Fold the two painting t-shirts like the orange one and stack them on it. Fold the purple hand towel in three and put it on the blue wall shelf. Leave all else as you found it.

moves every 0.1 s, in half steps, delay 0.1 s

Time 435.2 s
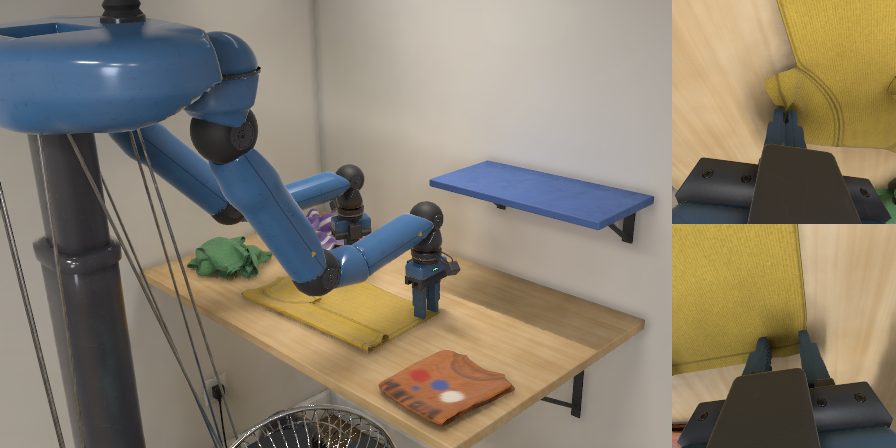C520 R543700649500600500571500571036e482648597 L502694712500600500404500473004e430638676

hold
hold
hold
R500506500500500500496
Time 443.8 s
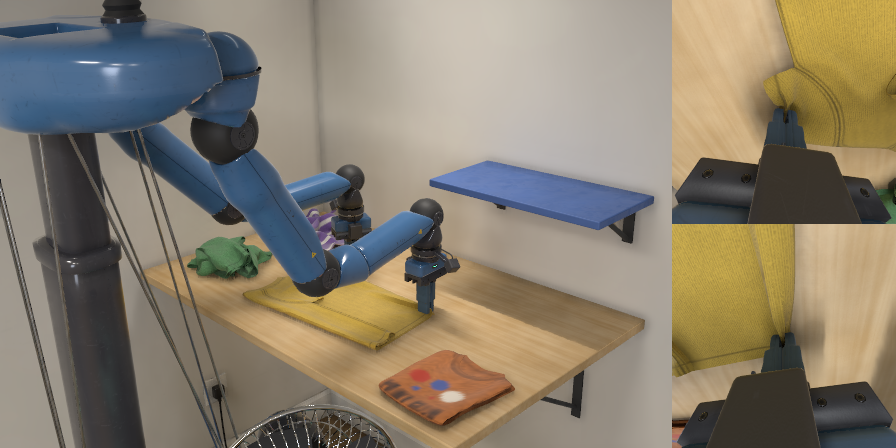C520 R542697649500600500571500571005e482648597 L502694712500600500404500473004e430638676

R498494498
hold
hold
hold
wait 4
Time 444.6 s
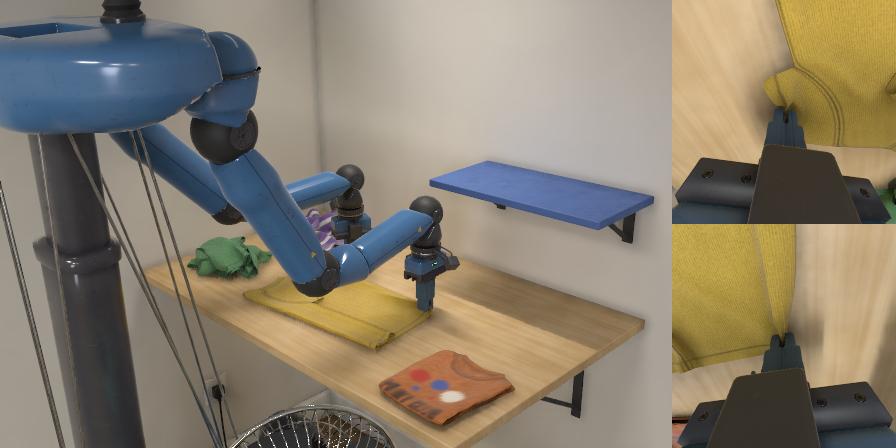C520 R542696649500600500571500571005e482648597 L502694712500600500404500473004e430638676

R500498500 L498494498500498498500
R500496500500500498500 L496488496502494498500
R498494498 L494486494502492498500
R496496498502500498500 L492484494502492498500
R498496498 L491482491502492496500
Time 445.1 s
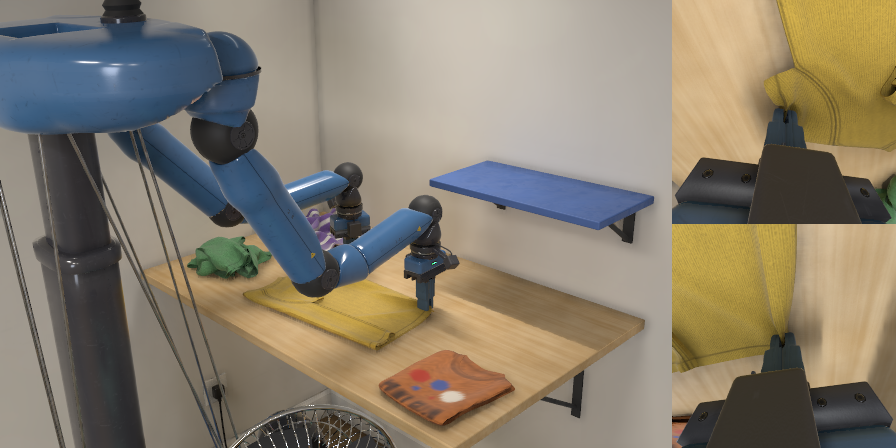C520 R542696648501600500571499571005e481649597 L501692711502600502405502469004e428640675

R498494496 L491482489502492496500
R496492496502498498500 L491482489502490496500
R496494496 L489480487502488496500
R496496496502500498500 L485480485504488496500
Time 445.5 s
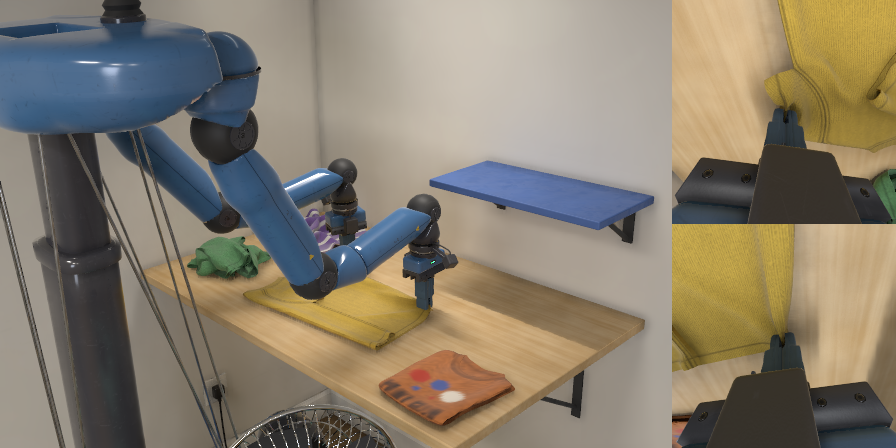C520 R541694648502600502570497571005e480650596 L499688709505600504408506462004e425643672

R496494496 L485482483504488494500
R494494494502500498500 L483482481502484494500
R494494494502498498500 L479480479502480494500
R494494494502498496500 L475480474502478494500
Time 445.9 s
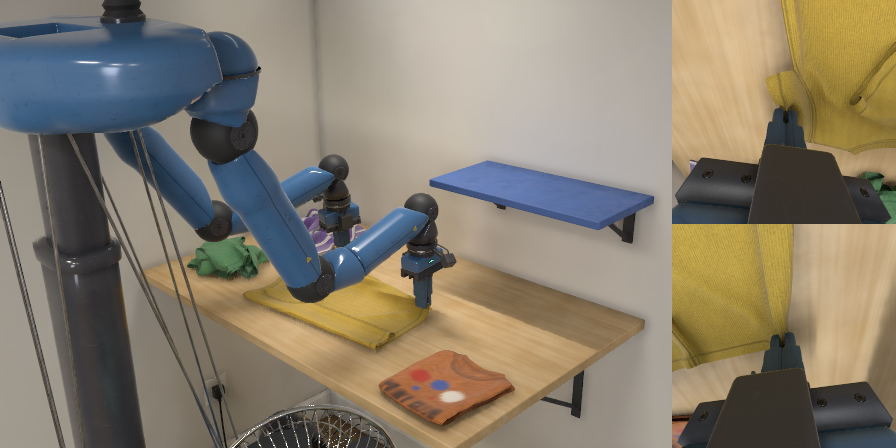C520 R541693647503600503570495571005e479651594 L495684705508599507413511453004e420647668

R492494494504500496500 L474480472504476492500
R490496493504500496500 L472482470504476492500
R492494492 L470484468502476492500
R492496492502498498500 L470488468502476494500
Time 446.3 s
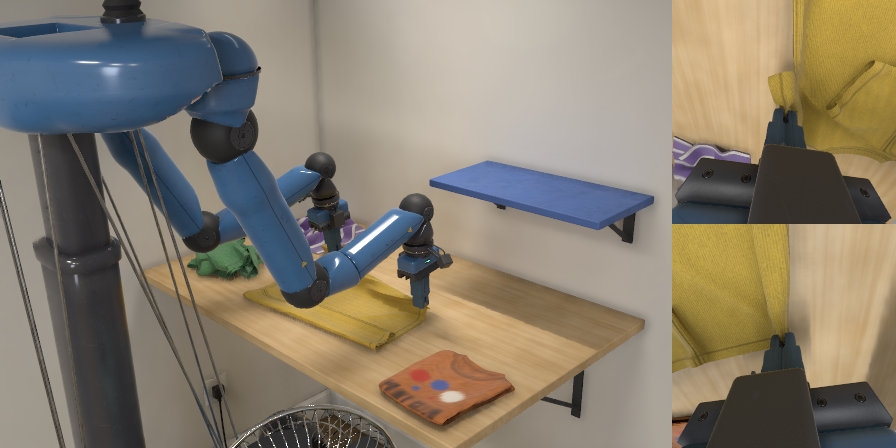C520 R539692645505600506570492571005e476652592 L490680700512599512422517440004e414651664

R492498492504498496500 L470494468502476494500
R492498492 L470500468502474496500
R491500489502500496500 L470504466502474498500
R491500491504500496500 L470508468502476498500
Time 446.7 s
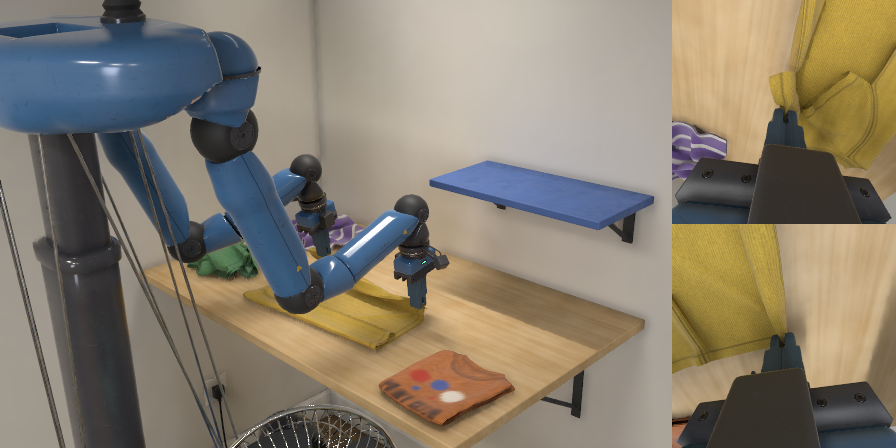C520 R538692644507599508569489572005e474654589 L484678692514598516435521427004e407654659

R491502491504498496500 L470514466502476498500
R492502492502498496500 L470516468502476500500
R492502492502500496500 L470516470502476500500
R491502491504500496500 L474518472502476498500
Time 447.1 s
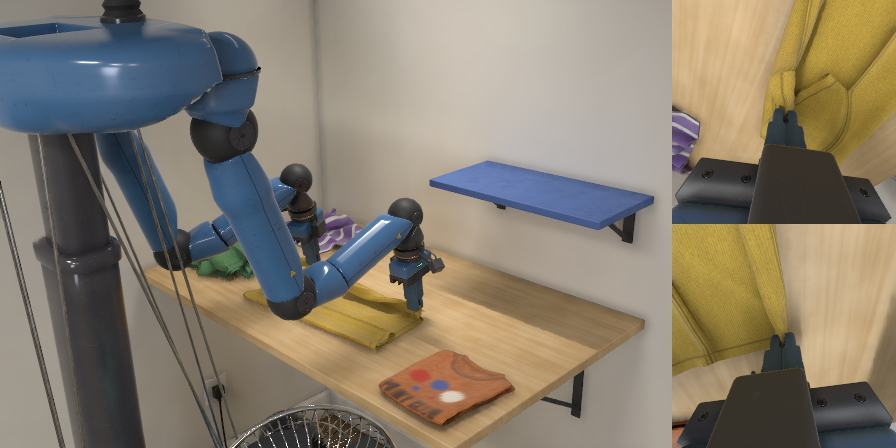C520 R536692642510599511568485572005e470656586 L477681685512597520450523416004e400657655

R492502492 L477518475500478498500
R492502492 L477518477498482502500
R492504492 L479518479496486502500
R494506492 L481520479494486502500
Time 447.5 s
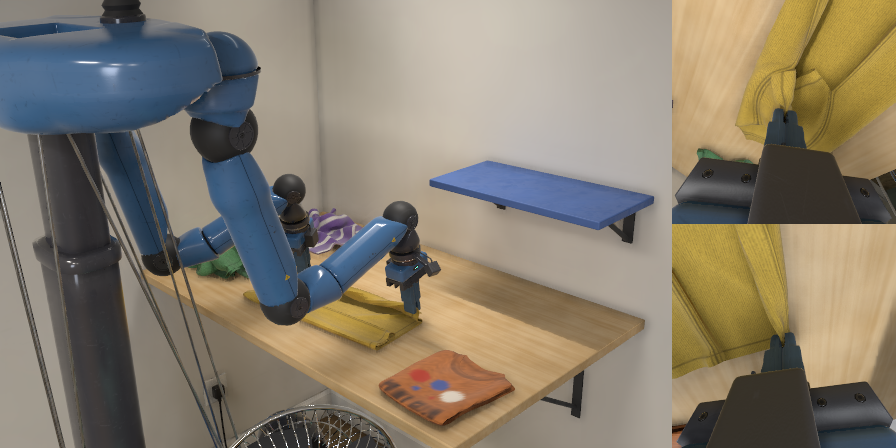C520 R534693639512599512567483572005e467657583 L471686679508597522466523409004e393659652

R494504494 L483518481494486502500
R492504494 L485518485496488502500
R492506494 L487520487498490500500
R494506494 L489518487498490500500
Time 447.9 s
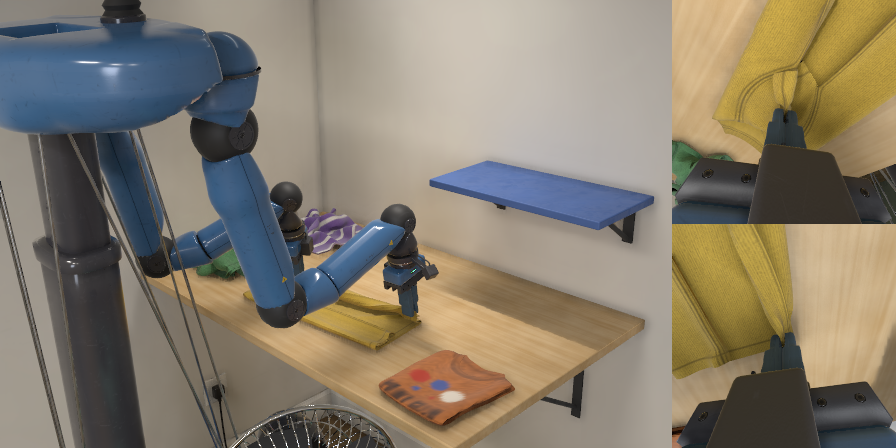C520 R532694638512599512567483572005e465657582 L468690675505598519474520405004e390659651

R496504496 L489516487496490502500
R496504496 L491516491496492502500
R496504496 L494514494498494500500
L496506496
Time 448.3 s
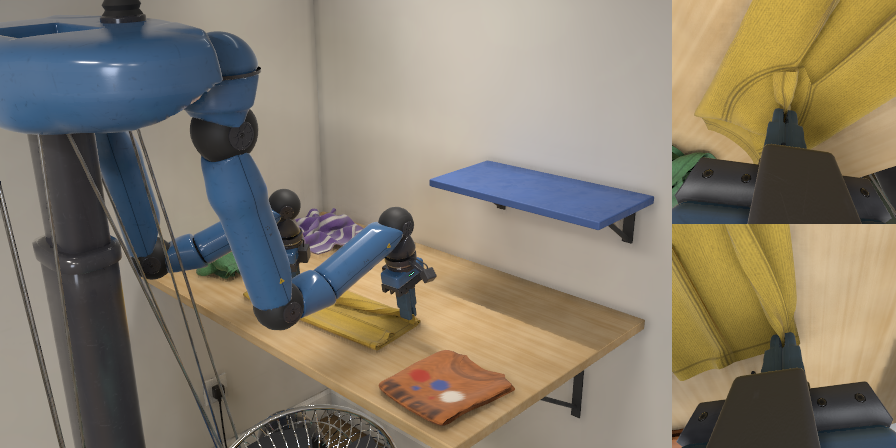C520 R531695637512599512567483572005e464658581 L466694673503598517480518404004e388659651

L498500498500498500500
hold
hold
R504500504496500504500 L504500504498500500500
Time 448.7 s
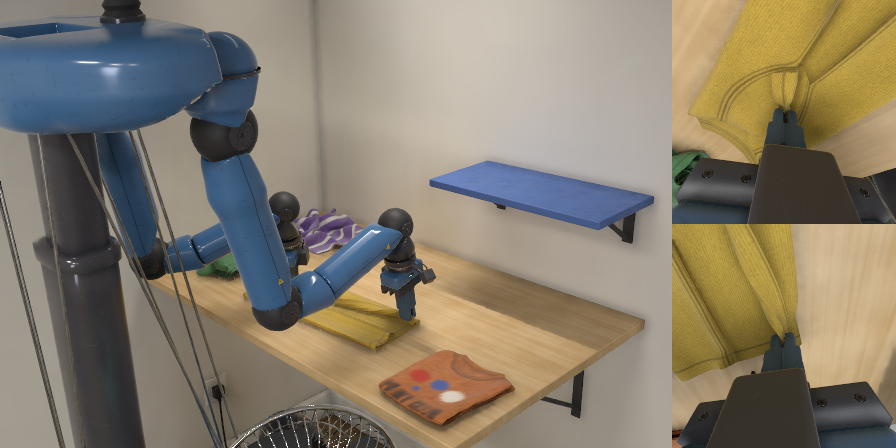C520 R531695637512599512567483572005e464658581 L465694672503598517482518403004e388659651

R506500506494500506500 L506502506496500500500
R506500506492500508500 L508502506496500500500
R506502506492500508503 L506502506496500502510
R504500504496500506500 L502502502496500502504
